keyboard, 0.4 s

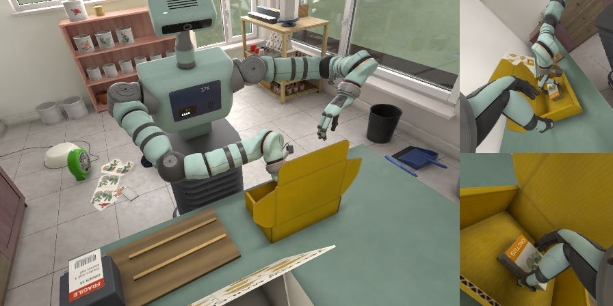R 125 649 576, 0 100 0, 41 0 -91, 63, tips 12 1 105, 18 76 105, 3 76 106. L 255 473 696, -6 100 -6, 71 9 69, 53, tips 13 -7 104, 18 -72 105, 4 -72 105. Base. Camera 1467, -5 60 80, 100 9 0

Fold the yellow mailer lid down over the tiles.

R> r19 w2 thumb 1 1 0 L> r2 s5 k1 e4 l1
